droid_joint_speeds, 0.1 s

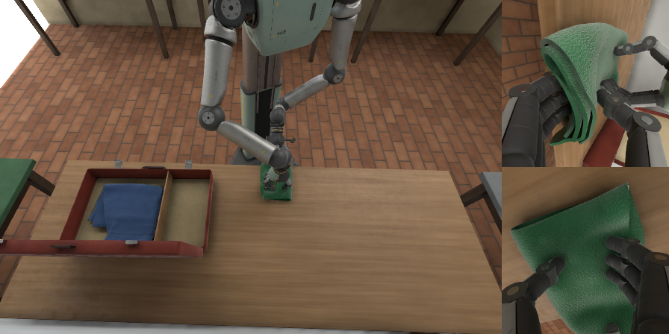R joints 37 31 -64 80 -72 -43 -107, 456 -178 32, 2 -2 -100, -65 -76 0, 50, tips 0 -35 144, 23 33 147, 0 33 147, -23 33 147. L joints 15 7 -108 75 60 -35 -146, 342 -127 34, 76 -37 -53, 48 -23 85, 23, tips 0 21 145, 23 -19 147, 0 -20 147, -23 -19 146. Torso joints 935. Base. Camera 899 -513 1100, -47 21 -86, 40 92 1

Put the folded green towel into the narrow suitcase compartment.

[0.00, 0.00, 0.00, 0.00, 0.00, 0.00, 0.00, 0.60, 0.000, 0.000, 0.000, 0.000, 0.000, 0.000, 0.000, 0.000, 0.000, 0.000, 0.000, 0.000, -0.01, -0.01, 0.00, -0.04, -0.01, 0.02, 0.03, 0.88, 0.000, -0.012, 0.000, 0.000, 0.014, 0.000, 0.000, 0.014, 0.000, 0.000, 0.014, 0.000, 0.000, 0.000, 0.000, 0.00]
